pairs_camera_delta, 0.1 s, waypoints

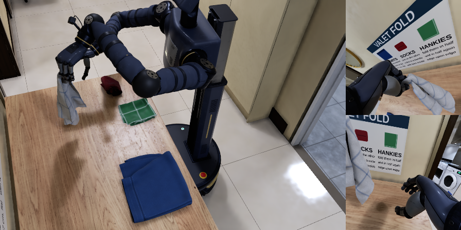R -447 -182 1556, -25 95 19, -90 -15 -41, 50, tips 15 14 124, 21 79 125, 4 80 125, -13 79 122, -28 82 109. L -400 -146 1253, -22 78 59, 61 -36 70, 0, tips 15 -35 125, 22 -49 125, 2 -47 126, -12 -46 122, -28 -48 109. Base. Camera 2046, 6 -67 -74

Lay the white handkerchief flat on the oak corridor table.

R: position x=+3 y=-1 z=-10 rotation rx=-7.9 ry=+7.1 rz=+4.9 grip=-1 thumb thumb_x=+0 thumb_y=+0 thumb_z=+0 ring ring_x=+0 ring_y=+0 ring_z=+0 little little_x=+0 little_y=+0 little_z=+0 | L: position x=-13 y=-5 z=+8 rotation rx=+0.4 ry=-4.2 rz=-4.8 thumb thumb_x=+4 thumb_y=-36 thumb_z=-17 index index_x=-4 index_y=+19 index_z=-9 middle middle_x=+3 middle_y=+10 middle_z=-6 little little_x=+0 little_y=+0 little_z=+0 | base forward=+0 left=+0 turn_left=+0.0
